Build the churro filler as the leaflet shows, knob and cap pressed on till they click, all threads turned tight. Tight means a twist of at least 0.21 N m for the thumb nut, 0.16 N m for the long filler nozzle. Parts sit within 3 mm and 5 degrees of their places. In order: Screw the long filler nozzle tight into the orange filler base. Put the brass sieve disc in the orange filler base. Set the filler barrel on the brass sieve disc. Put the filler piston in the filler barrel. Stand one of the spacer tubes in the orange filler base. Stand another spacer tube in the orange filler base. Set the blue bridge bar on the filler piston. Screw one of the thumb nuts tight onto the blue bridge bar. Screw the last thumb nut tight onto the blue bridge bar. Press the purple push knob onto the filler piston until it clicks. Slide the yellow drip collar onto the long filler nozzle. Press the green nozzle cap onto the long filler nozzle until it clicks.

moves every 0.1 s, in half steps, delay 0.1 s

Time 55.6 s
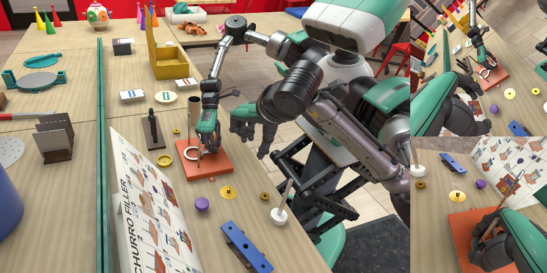C539 R515661436529595486456500410025t515526625i523566626m506566626r490540566l479539559e540587542 L529595360501600500534500406045t515483624i523423625m506423625r490460566l479461559e606592323

R508502502502556499500i500494500e500520500
R508504502500560500500i500494500e499530503
R507504500500562500500i500496500
R505506501502570499500t500506499i500498499m500495499r500501499
R504504502503582501500t500511498i499496498m499492498r500500497l500500498
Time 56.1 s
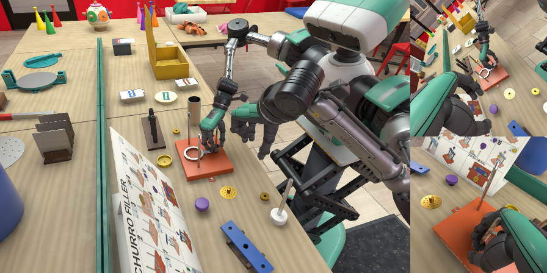C539 R515661436519595474418501442023t515526624i524560626m507567626r490540566l479539559e543591546 L530595360501600500534500406045t515483624i523423625m506423625r490460566l479461559e607591323

R505502501501594502500t501514496i499494497m499491496
R503500501499602503500r500500497l501500497e438518409
R503502501501608502500t501513497i499493498m500490497r500500497
R503500501501610502500m500490497r500500497l501501498e437522366
R504500502501602502500r500500497l500500498
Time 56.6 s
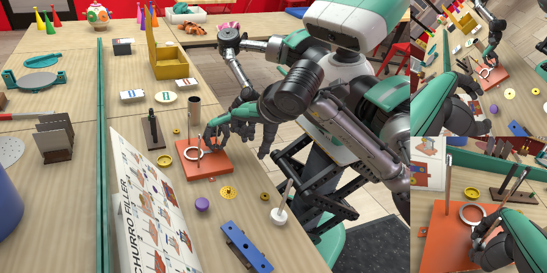C539 R514661436492594468403500525018t515529624i524558625m506566626r490540562l479540556e532596531 L530595360501600500534500406045t515483624i523423625m506423625r490460566l479461559e607591323

R504500502503582501500t501513496l500500498
R504500502502558499500r500501497l500500498
Re494508466
R504500502500508500500r500501498l500501498
hold
